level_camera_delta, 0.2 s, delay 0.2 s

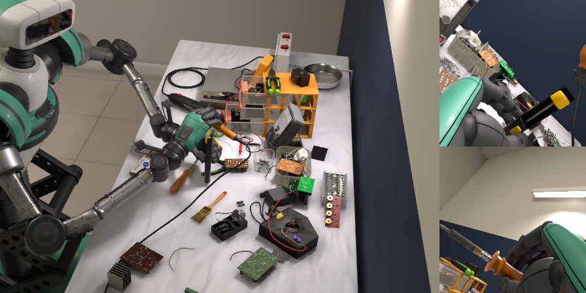R 5 959 1414, 59 34 73, 21 -94 27, 13, tips 16 32 124, 21 61 125, 4 60 125, -13 60 121, -28 58 109. L 6 1083 1404, 28 7 -96, -96 -1 -28, 15, tips 15 -30 125, 24 -60 126, 6 -61 125, -10 -41 62, -22 -40 56. Base. Camera 1181, 2 59 80, 100 -4 0

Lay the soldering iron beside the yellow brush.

R503506501500500500487t496520493i500487495m500496498r500498499l500501500 L500500500500500500485t500496499i500503499m500503499r500500500l501500500
